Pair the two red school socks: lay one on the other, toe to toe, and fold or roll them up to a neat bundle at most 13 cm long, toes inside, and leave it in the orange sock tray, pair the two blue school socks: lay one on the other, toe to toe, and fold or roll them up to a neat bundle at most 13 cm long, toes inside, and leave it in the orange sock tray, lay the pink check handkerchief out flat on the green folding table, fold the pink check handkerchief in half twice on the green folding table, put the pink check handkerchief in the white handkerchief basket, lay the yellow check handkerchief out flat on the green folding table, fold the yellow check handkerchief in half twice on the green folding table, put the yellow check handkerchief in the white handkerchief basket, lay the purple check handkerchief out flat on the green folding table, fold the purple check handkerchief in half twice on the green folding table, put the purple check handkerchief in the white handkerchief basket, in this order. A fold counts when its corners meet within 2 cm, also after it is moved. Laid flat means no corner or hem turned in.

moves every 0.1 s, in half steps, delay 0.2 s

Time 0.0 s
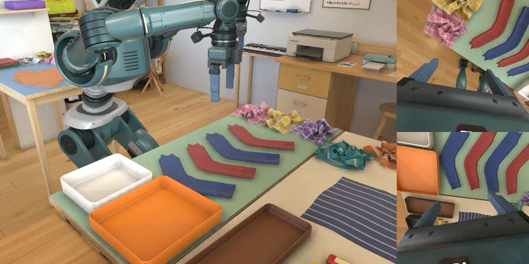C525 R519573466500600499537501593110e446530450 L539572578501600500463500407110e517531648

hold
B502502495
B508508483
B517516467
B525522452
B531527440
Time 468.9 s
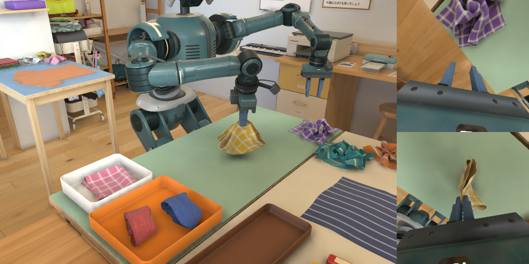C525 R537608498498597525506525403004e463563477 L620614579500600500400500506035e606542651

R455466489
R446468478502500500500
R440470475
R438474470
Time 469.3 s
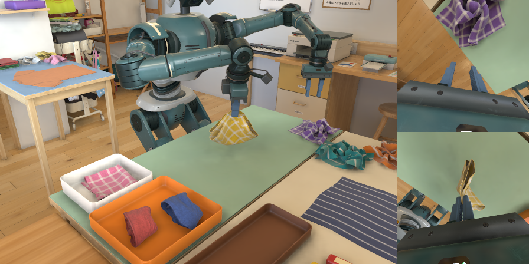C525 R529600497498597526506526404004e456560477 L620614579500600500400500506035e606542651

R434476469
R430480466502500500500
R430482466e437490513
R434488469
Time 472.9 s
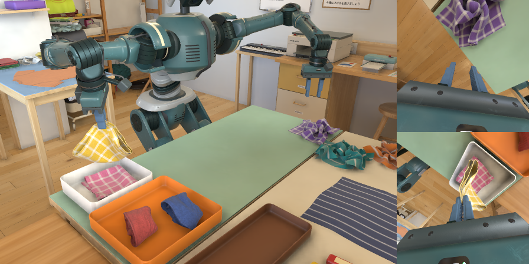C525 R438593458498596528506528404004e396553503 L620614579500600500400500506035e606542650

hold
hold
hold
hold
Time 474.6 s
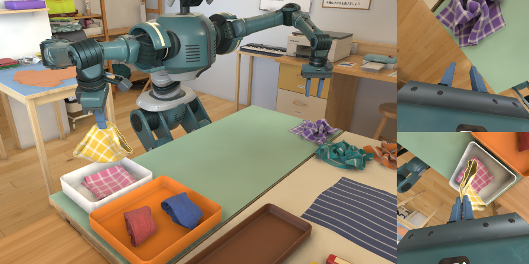C525 R438593458498596528506528404004e396553503 L620614579500600500400500506035e606542650

R504518517
R502520517
R503522513
R501524511
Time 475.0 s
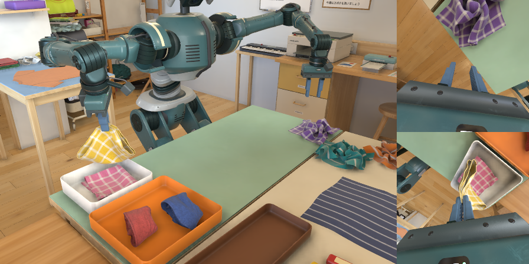C525 R439597462498596528506528404004e394552506 L620614579500600500400500506035e606542650

R500524506
R500524500
R501524488
R499522479502500500500
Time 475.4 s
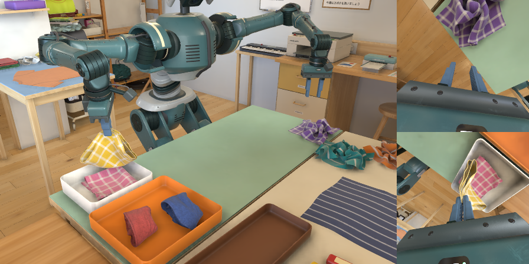C525 R439602464498596528506528404004e393551507 L620614579500600500400500506035e606542650

R499522473
R498520468502500500500
R498520467502500500500
R496520466502500500500
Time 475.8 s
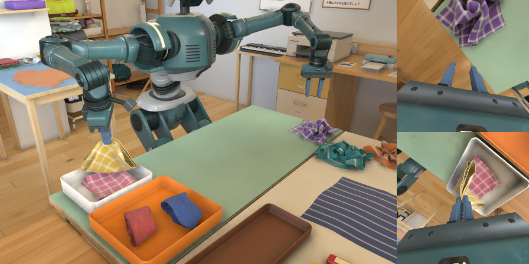C525 R439606461498596529506529404004e395552505 L620614579500600500400500506035e606542650

R497522470502500500500
R498524475502500500500
R500526477502500500500
R499526479502500500500
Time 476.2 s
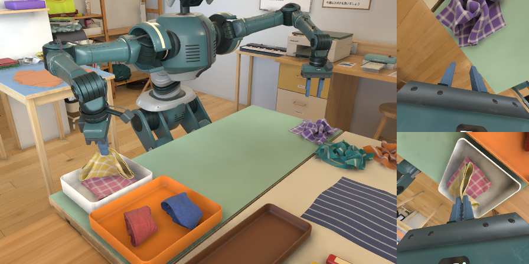C525 R438611453498595531506531405004e399556500 L620614579500600500400500506035e606542650

R499528479502500500500
R499528481502500500500
R498530483502500500500
R498530483502500500500
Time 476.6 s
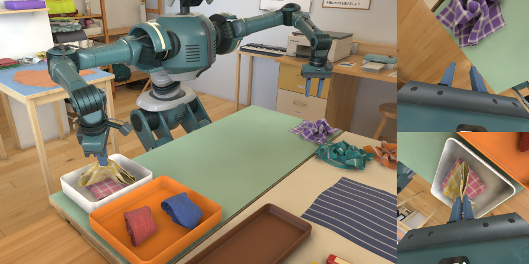C525 R438617448498595533506533406004e403559496 L620614579500600500400500506035e606542650

R498530483
R500530485
R499532487
R499530489
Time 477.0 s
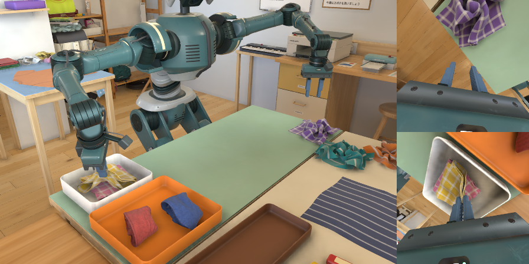C525 R438623445498594534506534406004e406562493 L620614579500600500400500506035e606542650

R500528492
R500526494
R499522498
R500518498
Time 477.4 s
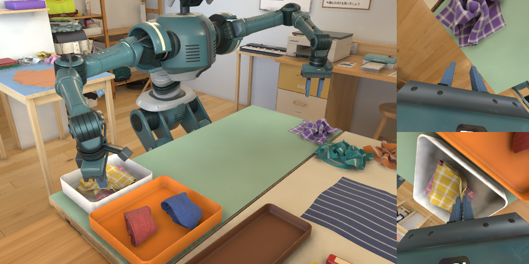C525 R438630442498594534506534406004e409564491 L620614579500600500400500506035e606542650

R500516498
R500512500
R500506500
hold
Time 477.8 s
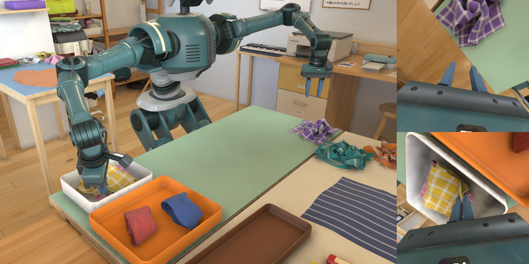C525 R438634442498594534506534406004e410566490 L620614579500600500400500506035e606542650

hold
hold
R501502496498500500510
R500506492494500500516
R500506492486500499500
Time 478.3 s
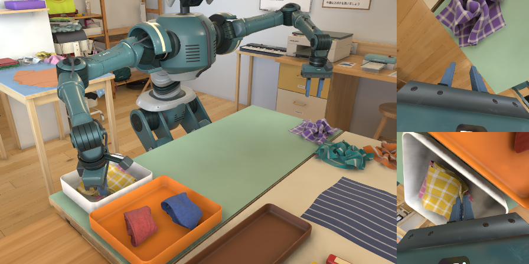C525 R438635442498594534506534406004e410566490 L620614579500600500400500506035e606542650

R500502492480500499510
R500500492480500499500
R502500492482500499507
R500500492484500498500
